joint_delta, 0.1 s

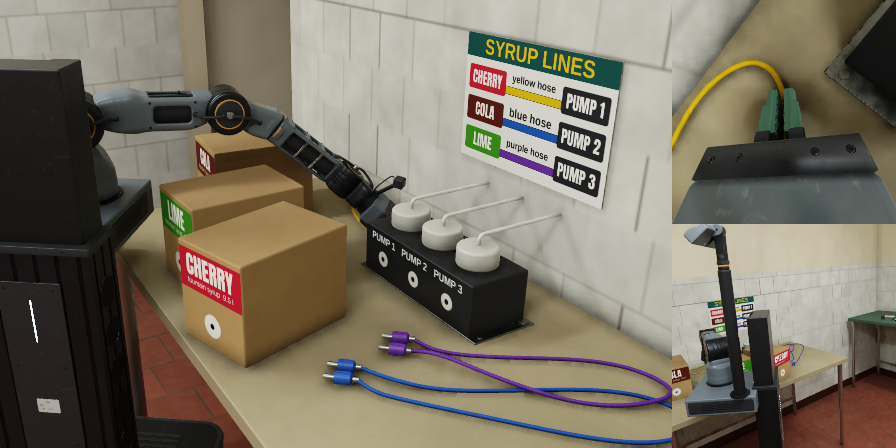R joints 65 84 47 -78 23 -81, 295 -676 22, -7 -74 -67, -100 10 0, 6. Torso joints 579. Base. Camera -1385 -701 751, 92 10 -39, 11 -99 0

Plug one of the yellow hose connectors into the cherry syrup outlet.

R500498502499499500494 B500500500
